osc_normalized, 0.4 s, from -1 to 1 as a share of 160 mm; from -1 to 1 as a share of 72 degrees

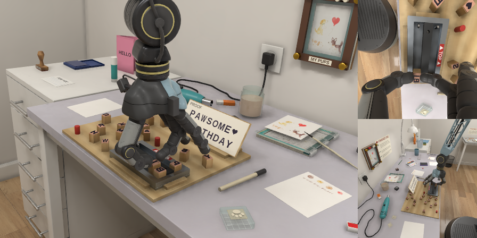R 492 -242 48, 6 -1 -100, 100 -5 6, 12, tips 0 -20 158, 30 110 169, 0 16 161, -30 111 168. Base. Camera 75 -712 399, 66 65 -38, 72 -70 5

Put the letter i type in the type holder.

[-0.003, -0.009, -0.048, 0.000, 0.000, 0.000, 1.00, 0.000, 0.000, 0.000, 0.000, 0.000, 0.000, 0.000, 0.000, 0.000, 0.000, 0.000, 0.000, 0.000, 0.000, 0.000]
